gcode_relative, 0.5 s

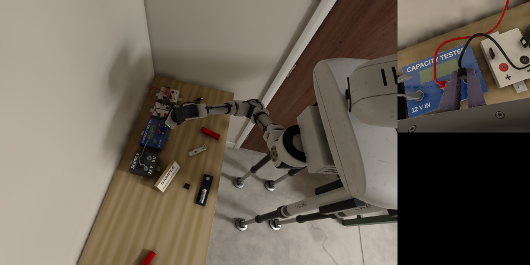R 745 -244 100, 62 -21 -76, -32 -95 0, 11. Base. Camera 624 292 1036, -6 -45 -89, -100 -3 8

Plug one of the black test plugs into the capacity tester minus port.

G91 G1 X0.0 Y-0.6 Z-9.0 A0.0 B0.0 C0.0 S0.0
